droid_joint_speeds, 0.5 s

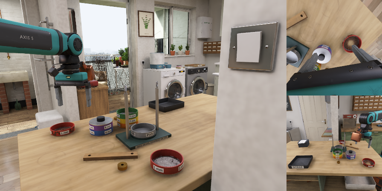R joints -17 10 84 0 86 -11, 734 209 147, 0 1 -100, -47 89 1, 110. Base. Camera 324 -435 342, 78 58 -23, 59 -81 -2

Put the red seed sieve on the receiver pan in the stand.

[0.37, -0.03, -0.10, 0.00, 0.13, -0.56, 0.00, 0.000, 0.000, 0.000]
